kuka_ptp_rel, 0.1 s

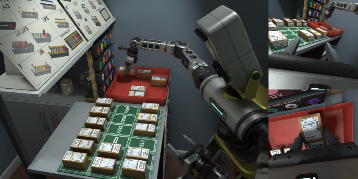R joints 73 99 -71 65 -85 73 -11, 324 -720 94, 32 -13 -94, -38 -92 0, 57. L joints 67 46 -123 142 -69 -39 -67, 243 -37 78, 33 -94 0, -94 -33 0, 76. Torso joints 366. Base. Camera 546 568 783, -17 -82 -54, -97 23 -5

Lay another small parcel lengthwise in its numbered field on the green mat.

R: PTP_REL {A1 -0.52, A2 0.94, A3 0.16, A4 5.76, A5 -1.06, A6 -0.49, A7 5.10}
R: GRIP(51.0)
